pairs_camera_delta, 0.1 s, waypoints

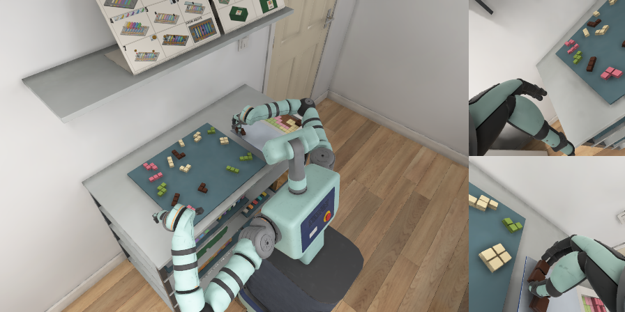R 13 -146 1538, -6 62 78, -36 -74 56, 40, tips 13 12 105, 18 64 105, 3 64 106. L -229 249 1032, -3 67 74, 79 47 -39, 81, tips 13 10 103, 18 -89 104, 3 -90 105. Base. Camera 1134, 3 -67 -74

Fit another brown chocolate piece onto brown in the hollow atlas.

R: position x=+22 y=-14 z=+13 rotation rx=+0.6 ry=-1.5 rz=-1.7 grip=-15 thumb thumb_x=+0 thumb_y=+6 thumb_z=-1 index index_x=+0 index_y=-2 index_z=+0 middle middle_x=+0 middle_y=-2 middle_z=+0 | L: position x=+0 y=+0 z=+0 rotation rx=+0.0 ry=+0.5 rz=+0.3 | base forward=+0 left=+1 turn_left=+0.0
